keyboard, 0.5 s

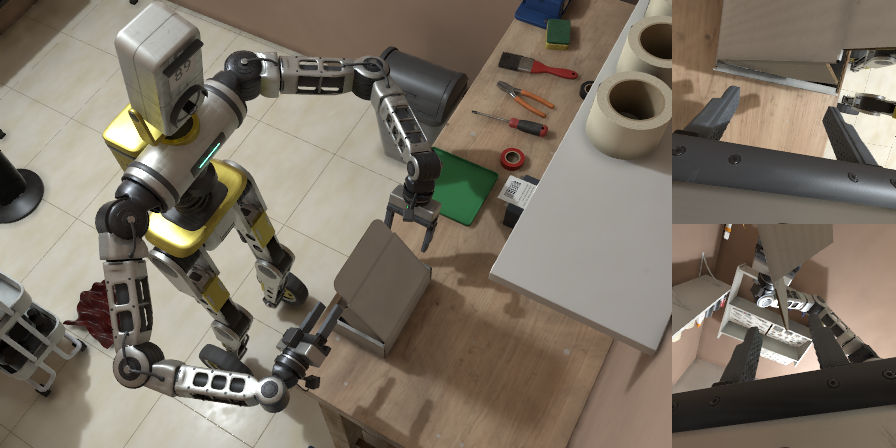R -135 1351 584, 53 0 85, -66 63 41, 50. L 41 1453 808, -20 93 -32, -85 0 53, 90. Base. Camera 1560, -7 86 50, 100 9 0

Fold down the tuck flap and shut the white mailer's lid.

R> d20 f1 w31 q1 l1 x10 L> a7 f21 s16
